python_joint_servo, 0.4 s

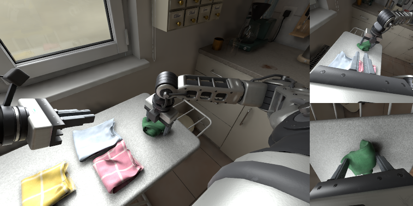R joints 33 62 -47 119 -121 84 -53, 386 -274 901, 15 3 -99, -97 -17 -16, 77. L joints 118 25 -132 114 37 7 65, 406 -64 1076, 12 -84 -53, -99 -15 2, 13. Torso joints 474. Base. Head -37 43. Camera 106 -50 1352, 58 -44 -68, -60 -80 0
right.servo_j([0.570, 1.082, -0.827, 2.074, -2.111, 1.474, -0.929])
right.gripper.move(0.077)
left.servo_j([2.062, 0.445, -2.296, 1.990, 0.651, 0.123, 1.136])
left.gripper.move(0.013)
torso.move(0.474)
base.move(0.000, 0.000, 0.000)
head.move(-0.649, 0.750)

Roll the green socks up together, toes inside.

right.servo_j([0.586, 1.073, -0.834, 2.063, -2.081, 1.524, -0.934])
right.gripper.move(0.083)
